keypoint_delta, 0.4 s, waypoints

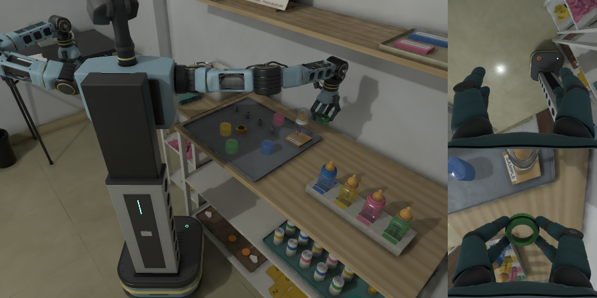R 414 687 1072, 0 100 0, 91 0 42, 38, tips 19 -27 130, 19 28 131, -19 27 131, -19 -28 131. L -677 603 1304, 0 100 0, 100 0 0, 112, tips 19 66 131, 19 -66 131, -19 -66 131, -19 66 131. Base. Camera 893, 0 62 78, 100 0 0

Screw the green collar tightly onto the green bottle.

R498500502515499506488499494t500513496i500477493m500478493r500522493 L498501503500500499500501499 B493494491
